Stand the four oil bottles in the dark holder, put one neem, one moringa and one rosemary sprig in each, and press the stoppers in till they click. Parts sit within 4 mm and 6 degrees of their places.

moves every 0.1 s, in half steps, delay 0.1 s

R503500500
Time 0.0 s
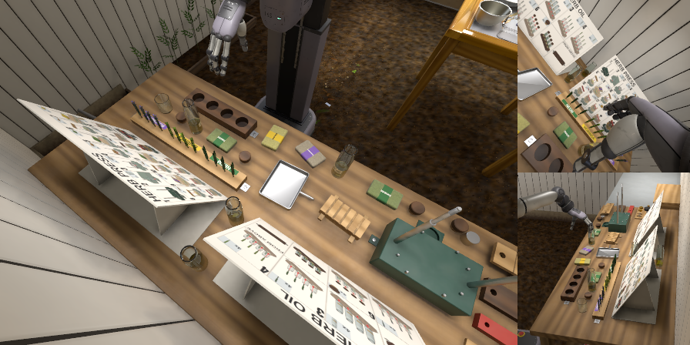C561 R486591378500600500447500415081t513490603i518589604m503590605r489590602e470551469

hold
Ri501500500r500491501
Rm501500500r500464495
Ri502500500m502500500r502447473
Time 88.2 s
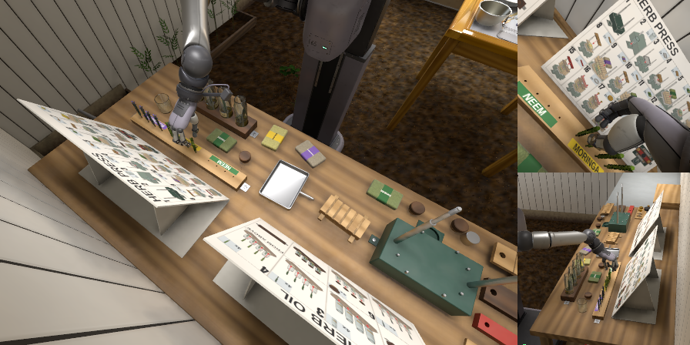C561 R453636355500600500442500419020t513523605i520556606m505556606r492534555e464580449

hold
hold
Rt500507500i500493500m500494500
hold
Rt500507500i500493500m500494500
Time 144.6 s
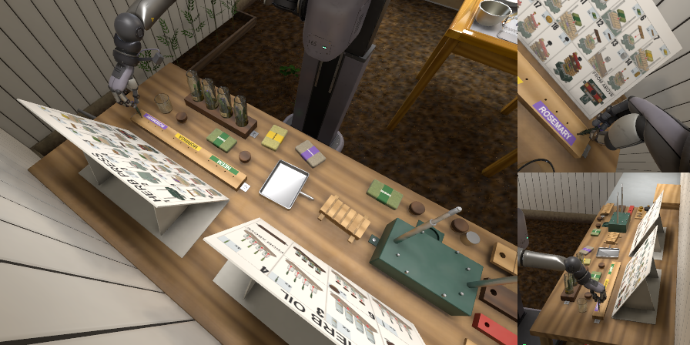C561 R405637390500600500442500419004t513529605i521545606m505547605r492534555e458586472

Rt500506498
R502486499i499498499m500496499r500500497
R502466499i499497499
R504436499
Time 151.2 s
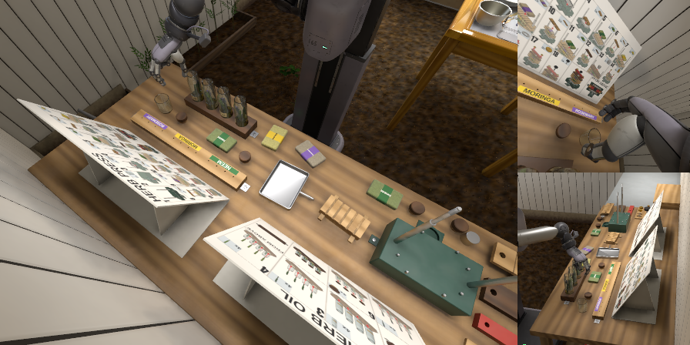C561 R440619395500600500409500458050t513508605i520570605m505571605r492534555e462574481

R488598479
R494610487
R498604494
R502590499
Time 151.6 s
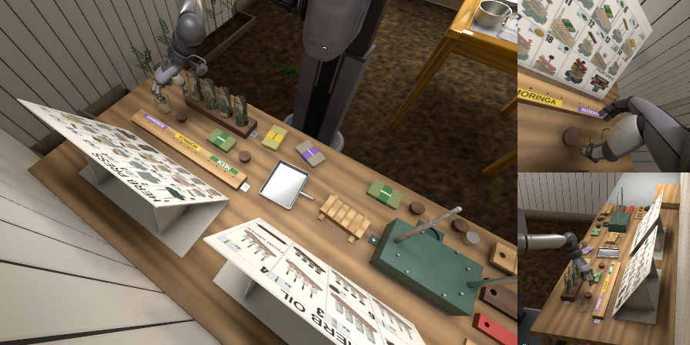C561 R437634391500600501405500467050t513508605i520570605m505571605r492534555e461576473

R503564500e491528492
R504536502
hold
hold
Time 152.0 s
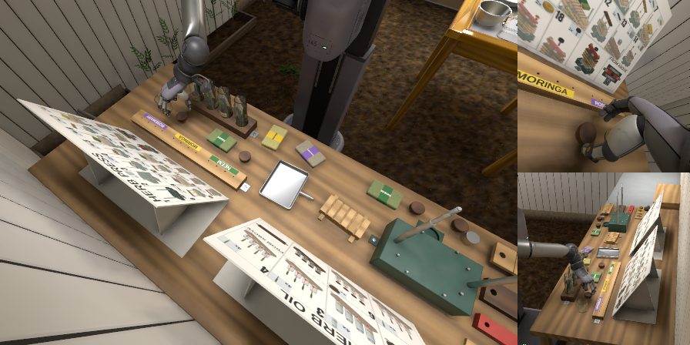C561 R437647390500600501405500467050t513508605i520570605m505571605r492534555e459580471

hold
hold
R502510499
R503522500499500498500
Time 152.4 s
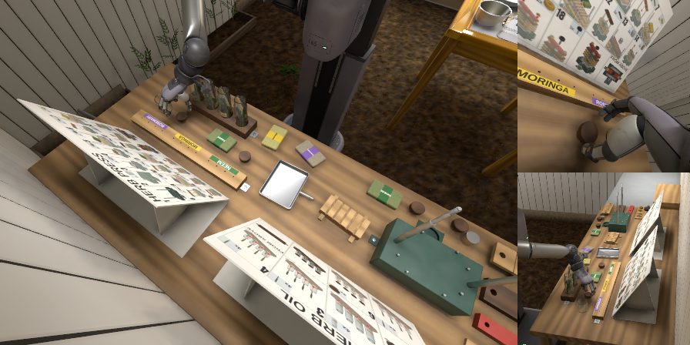C561 R437647391500600500405500467050t513508605i520570605m505571605r492534555e459581471

R503530500
R503528500
R502520499
hold
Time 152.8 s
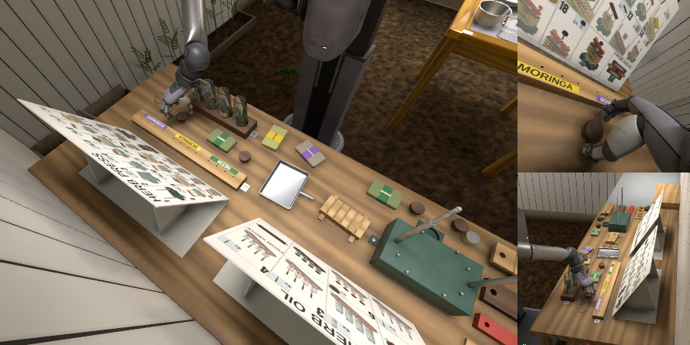C561 R437652391500600500405500467050t513508605i520570605m505571605r492534555e459582470

hold
hold
hold
Rt500508500i500491500m501492500
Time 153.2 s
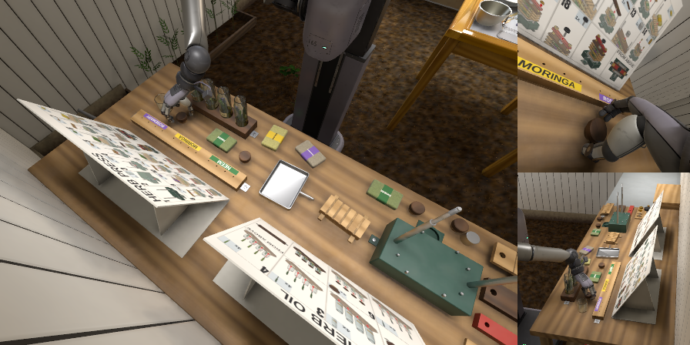C561 R437653390500600500405500467050t513508605i520570605m505571605r492534555e459582470

Rt500512500i500488500m501488500
Rt500511500i500488500m500488500
Rt500505500i500495500m500495500
Rt500504499
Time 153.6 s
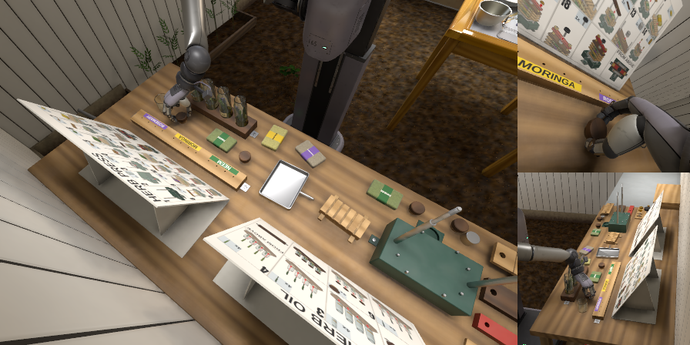C561 R437653390500600500405500467032t513516605i520560605m506561605r492534555e459582470

Rt501518495i499492498m500493497r500500498
Rt503529490i498486496m499487495
Rt503532488i498484495m499485494r500500497
R503484500t503532488i498482494m499482493
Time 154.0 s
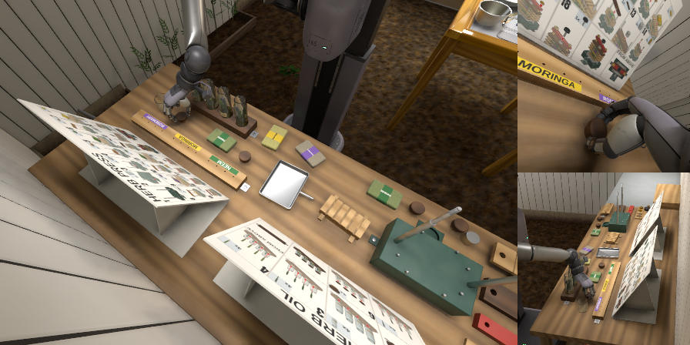C561 R437653390500600500405500467029t513518604i520559605m505560605r492534554e459582470

R503462500i498481494r500500498
R503428500t503531488i497482494m500483493r500500498
R503396500t503529489i497484495m500485494r500500498
R505372503t503525492i498487497m500487496r500500498
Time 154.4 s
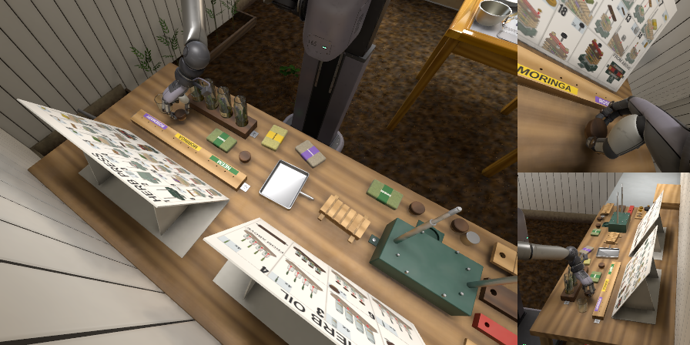C561 R437648390500600500405500467028t512518604i520558605m505559605r492534551e459581471

R506360508t502523493i499488497m500489496r500500498
R517362525t502521494i499489497r500501498
R530372545t502518495i498490497m500490497
R547398570t502517496m500491497r500501499
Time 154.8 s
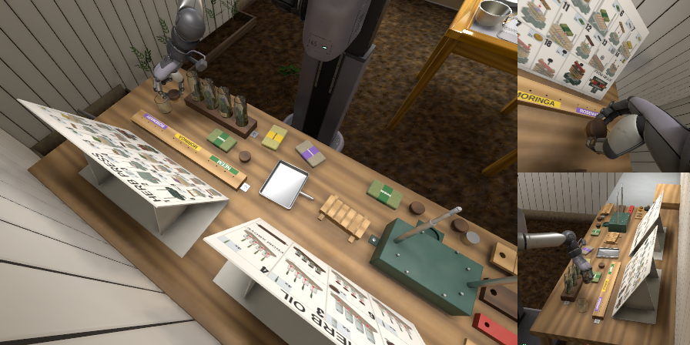C561 R438627392500600500405500467028t513518604i521559605m505559605r492534549e462574476

R562434591t502516496i498491498m500492497r500501499e505516588
R560474590t502522494i499489497m500489496
R547512570t502526492i499487497m500488496
R529528541t502529491i498485496m500486495
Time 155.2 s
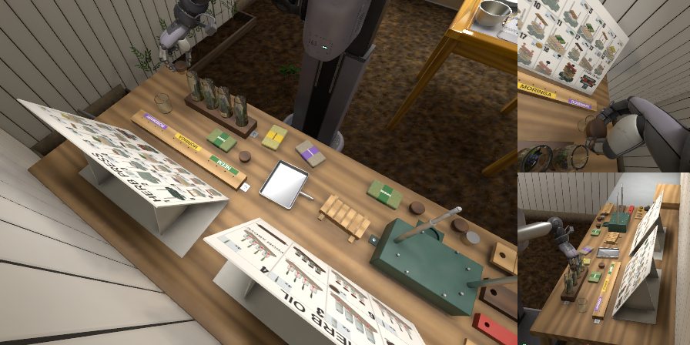C561 R446614405500600499406500467029t513518604i520559605m505559605r492536547e463574489

R516524518503500500500t502529490
Rt503528491
Rt503527491i498486496m499487495
Rt503525492i498487496m499488496
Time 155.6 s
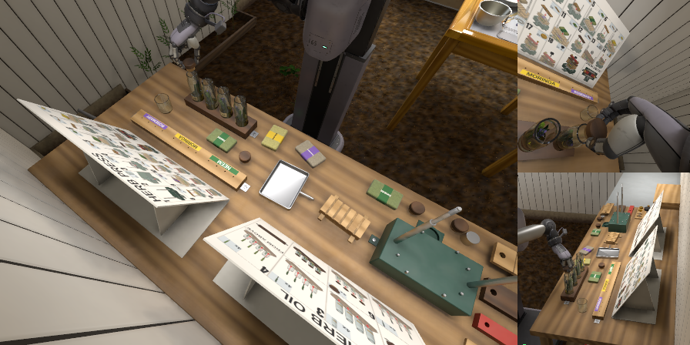C561 R450617410500600500406500467028t512518604i520558605m506559605r492536547e463578493

Rt503524493
R502500499t503523493i498488496m500489496
R500508500t502522494i499488497
R499516498i499489497
